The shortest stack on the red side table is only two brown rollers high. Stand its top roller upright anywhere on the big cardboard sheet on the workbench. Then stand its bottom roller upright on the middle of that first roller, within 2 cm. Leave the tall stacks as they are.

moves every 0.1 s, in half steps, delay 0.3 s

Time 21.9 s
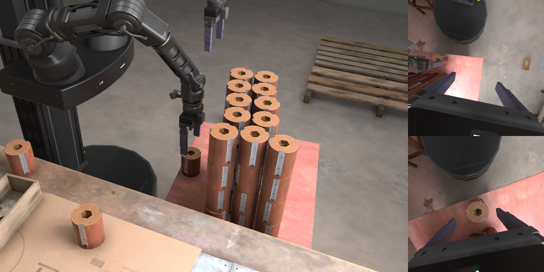C537 R496742553499600500537500593110e450608525 L514671619500600500537500593110e447563651

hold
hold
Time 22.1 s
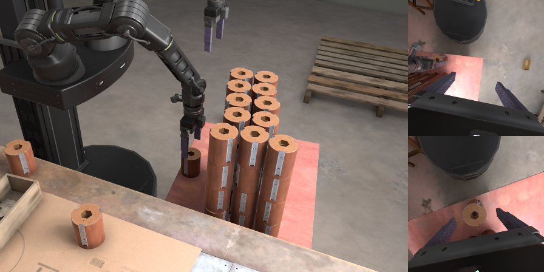C537 R496746554499600500537500593110e452611527 L514671619500600500537500593110e447563651

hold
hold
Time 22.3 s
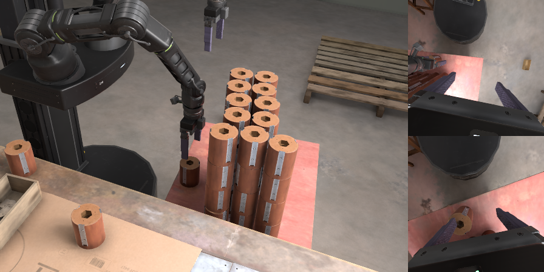C537 R496747554500600500537500593110e452612527 L514671619500600500537500593110e447563651

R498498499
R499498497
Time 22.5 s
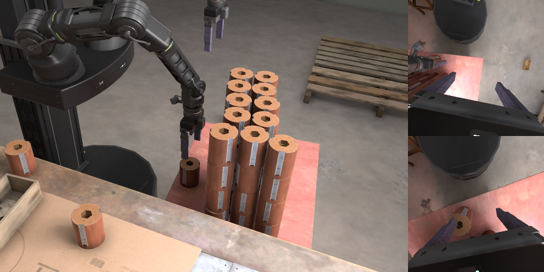C537 R496747554500600500537500593110e452612527 L514671619500600500537500593110e447563651

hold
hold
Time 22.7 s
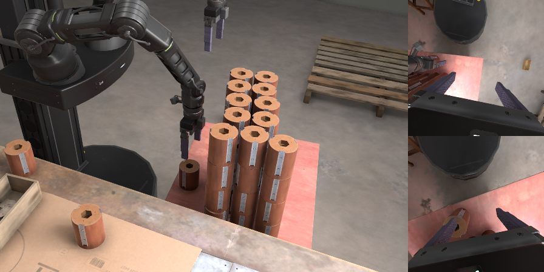C537 R496747554500600500537500593110e452612527 L514671619500600500537500593110e447563651

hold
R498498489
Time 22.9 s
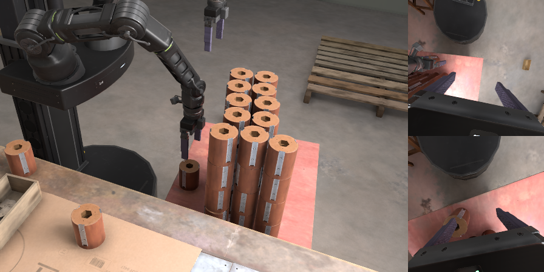C537 R496747553500600500537500593110e452612527 L514671619500600500537500593110e447563651

R495498475
R495500458
R495500443
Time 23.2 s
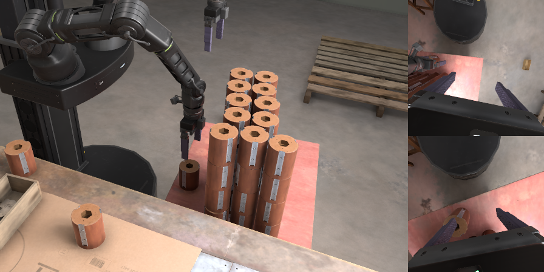C537 R496747553500600500537500593110e452612527 L514671619500600500537500593110e447563651

R495498441
R494496445
